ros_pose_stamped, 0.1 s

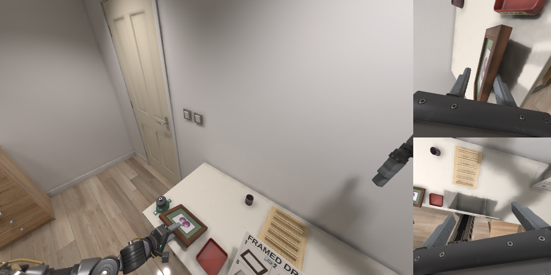R 452 -379 564, 0 0 -100, 0 -100 0, 110. L 413 244 97, 75 -36 -55, -49 24 -84, 44. Base. Head 14 32. Camera 137 22 822, 82 21 -53, 25 -97 0
right_pose: {position: {x: 0.4524, y: -0.3794, z: 0.5639}, orientation: {x: -1.000, y: 0.000, z: 0.000, w: 0.000}}
right_gripper: {position: 0.1100}
left_pose: {position: {x: 0.4126, y: 0.2436, z: 0.0965}, orientation: {x: -0.468, y: 0.744, z: -0.404, w: 0.253}}
left_gripper: {position: 0.0443}
base: {forward: 0.0000, left: 0.0000, turn_left: 0.000}
head: {pan: 0.249, tilt: 0.560}

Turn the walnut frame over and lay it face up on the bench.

right_pose: {position: {x: 0.4521, y: -0.3796, z: 0.5640}, orientation: {x: -1.000, y: 0.000, z: 0.000, w: 0.000}}
left_pose: {position: {x: 0.4098, y: 0.2445, z: 0.0919}, orientation: {x: -0.468, y: 0.744, z: -0.404, w: 0.253}}
left_gripper: {position: 0.0442}
base: {forward: 0.0001, left: 0.0000, turn_left: 0.000}
